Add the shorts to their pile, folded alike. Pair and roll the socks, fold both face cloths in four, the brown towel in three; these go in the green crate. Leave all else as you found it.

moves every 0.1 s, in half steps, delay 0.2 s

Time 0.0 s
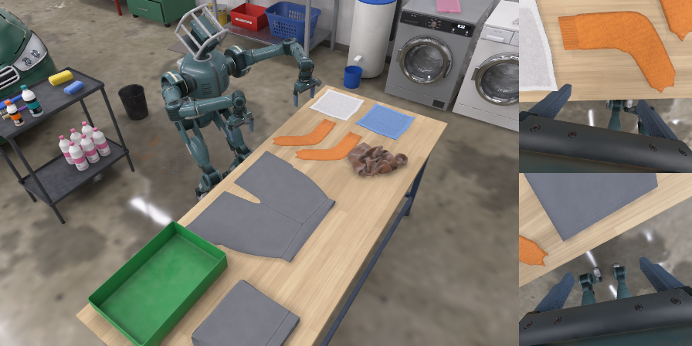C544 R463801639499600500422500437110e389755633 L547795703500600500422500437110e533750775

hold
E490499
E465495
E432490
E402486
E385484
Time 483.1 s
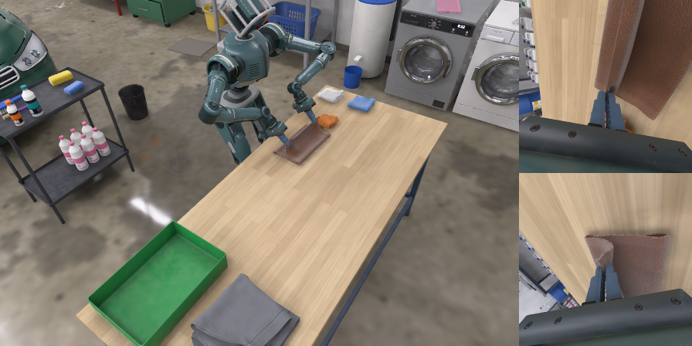C544 R521817638558580482438557554004e432743609 L561816683551577462442564551004e582750755

R488516511500498493500e464548512 L488516511498500494500e495520496
R494512512500498493500e457568520 L490512507496500495500e496514498
R494508509e454570525 L494508505
R491506502498498497500e452562529 L494508505499500498500
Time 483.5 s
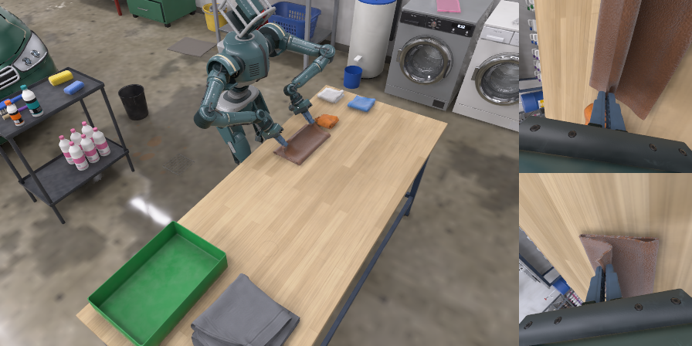C544 R518821640563576483441561552004e425750611 L558820685555573460445568549004e581753754

R495506504498498497500e460558530 L494508505498500497500
R498506507499498496500e464560535 L494506505
R494508505499500496500e460560540 L496506505499500498500
R490510503498500497500e455568554 L495510506499500498500
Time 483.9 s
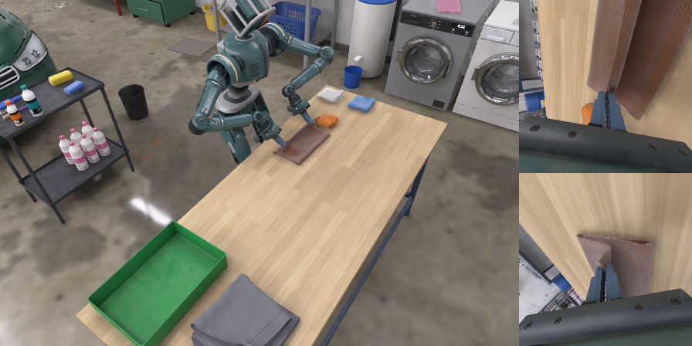C544 R517822642565574484441563551004e416763617 L557822686556571458447570548004e580755753

R489512506498500497500e456576568 L490512507
R488516507e459582581 L487514510499500498500
R490516510498500497500e463584593 L487516510
R486518511e465580606 L487518510499500498500
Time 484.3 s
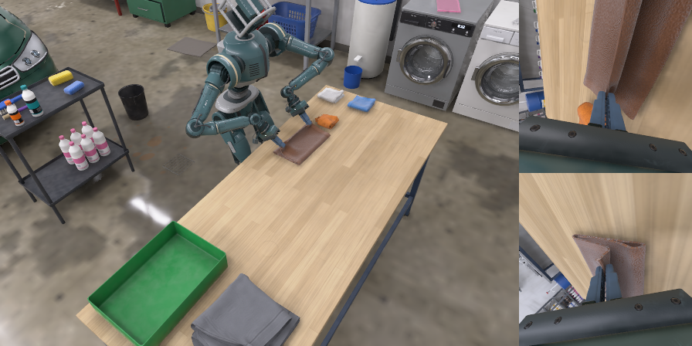C544 R514825643567572483443565550004e405782633 L555824688557571458447571547004e579758753

R483518508e473564603 L487518510
R485518506499502498500e481548592 L488516511
R489516506e488536577 L492514509
R492512506497502500500e493524560 L492512506
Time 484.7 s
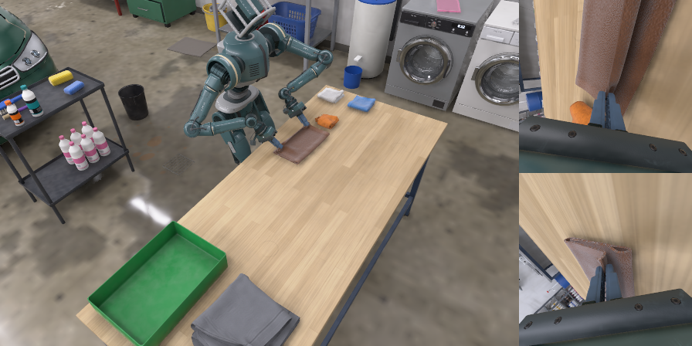C544 R512828645568571483443566550004e400794649 L552827690557570457448571547004e578760752

R495508504e496512535 L495508504
R498502501499500498500e498504514
hold
hold
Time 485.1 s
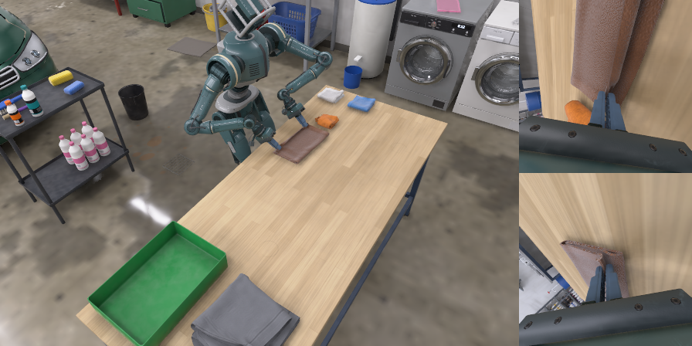C544 R510831646568571481444567550004e398799662 L551830691557570457448571547004e578762752

hold
L500500500499500498500
hold
hold
hold
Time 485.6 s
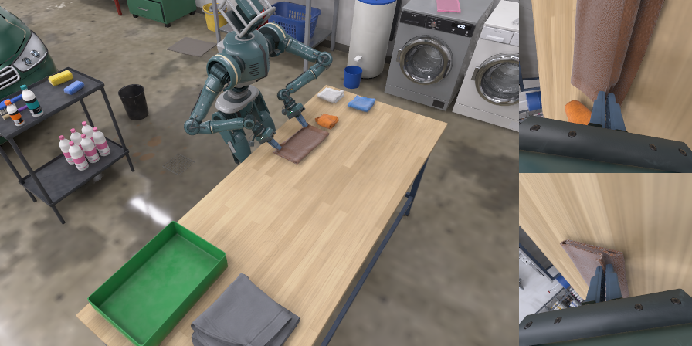C544 R510831646568571481444567549004e398799662 L551830691558569457448572547004e578763752

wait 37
R500500500500500500509 L503498500
R502498499501500502510 L504498499500500500510
R502498499501500502503 L503498498501500502505
R502498499 L502498499503500500505
hold
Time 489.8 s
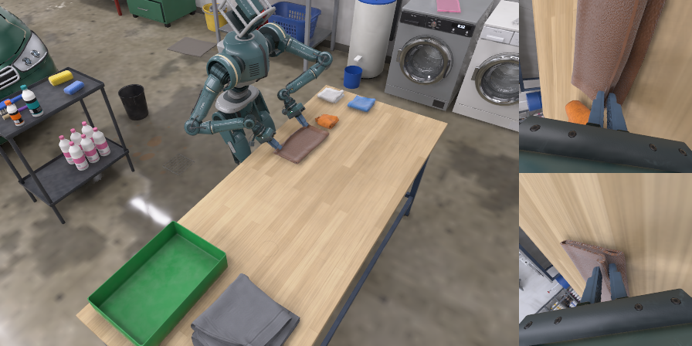C544 R510830646568571482444566550014e399799662 L551829691557570457448572547011e578762752

R502498499500500500509 L502498499500500500504
R502498499501500502500
R500498500 L500498500
R498498501 L497498502
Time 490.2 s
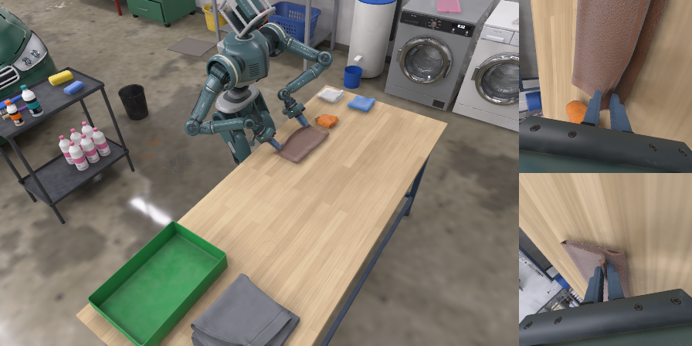C544 R511830646568572482444566550017e399800661 L551829691557570458448571547016e578762752

R495498504 L495498504
R491500504501500502500 L492500506501500502500
R488500507 L490500507501500502503
R486500511500500500503 L487500510
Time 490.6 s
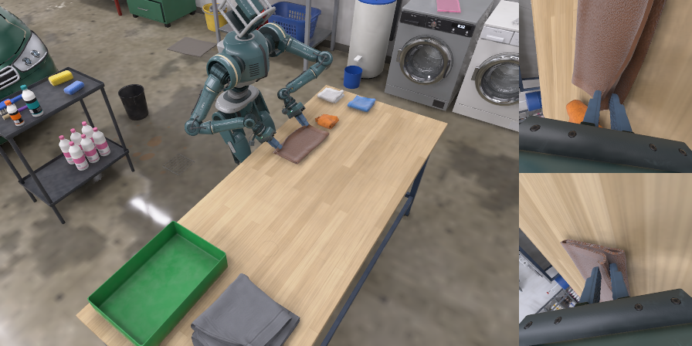C544 R510830646567572483443565550017e399799661 L550829691557571458448571548016e578762752

R484498512500500500503 L484498512
R484498512501500502497 L484498512
R484500512 L484500512501500502500
R486500508500500500503 L486500511
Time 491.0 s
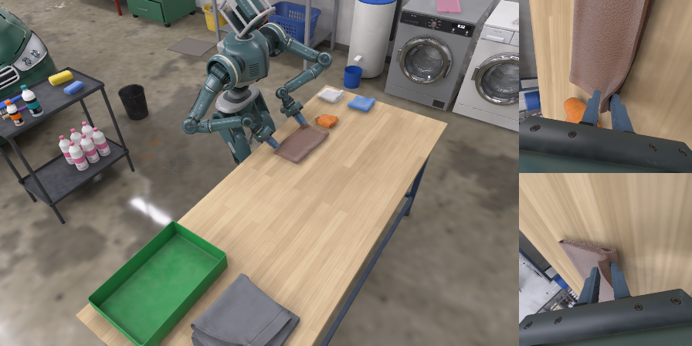C544 R507829648567572483443565551020e396798662 L548828694557571458447570548019e577763752

R488498507501500502505e490496513 L489498508501500502503
R491496504501500504500e499502506 L492496506502500503500
R495496504503500508500 L494496505505500506504
R497494500506502511500 L497494502507500510500
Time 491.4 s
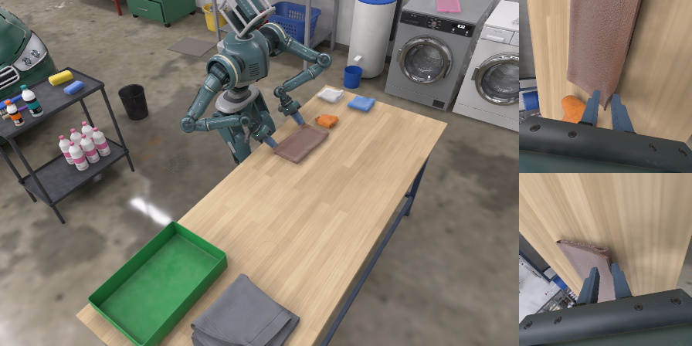C544 R504829650566573483442564551022e393796664 L545828696556572459447569548022e577764752

R497492500507502512504 L496490501508500511500
R497488500507502512500 L497488502508500511500e508480504
R497486500506502511500 L498486501508500511504
R497484500506502511500 L498484501508500511500
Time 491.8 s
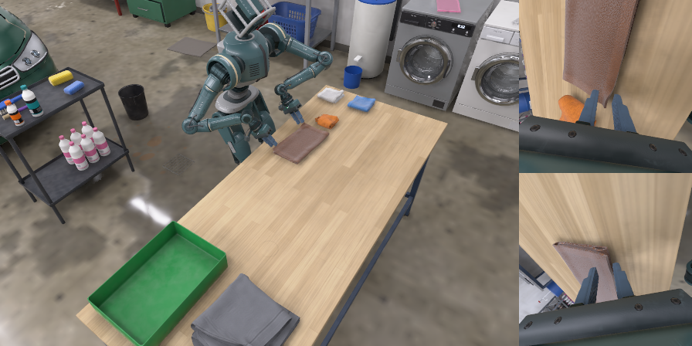C544 R503828650560579486438557554026e396798661 L544827696551578463442563552024e578763753

R498484501504502512504 L498484501508500511500
R498484501504502512500 L498484501508500511500
R500484500506500511500 L498484501507500510500
R500490500505500506500 L500490500
